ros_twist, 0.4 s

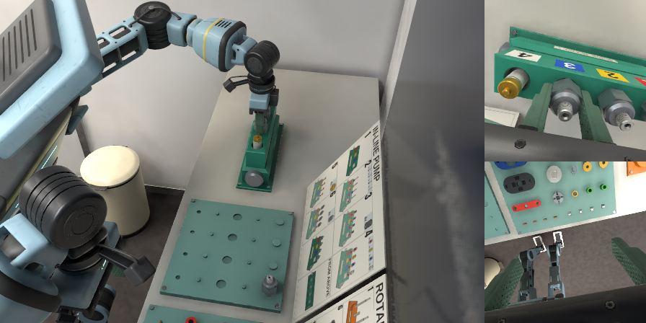R 423 -280 378, 0 0 -100, 0 -100 0, 110. L 544 447 130, 0 0 -100, 1 100 0, 33. Base. Camera 675 -589 982, -13 71 -69, 99 17 -1

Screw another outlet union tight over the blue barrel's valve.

right_twist: {linear: {x: 0.000, y: 0.000, z: 0.000}, angular: {x: 0.00, y: 0.00, z: 0.00}}
right_gripper: {position: 0.110}
left_twist: {linear: {x: 0.000, y: 0.001, z: -0.001}, angular: {x: 0.01, y: 0.00, z: 0.00}}
left_gripper: {position: 0.046}
cmd_vel: {linear: {x: 0.000, y: 0.000}, angular: {z: 0.000}}
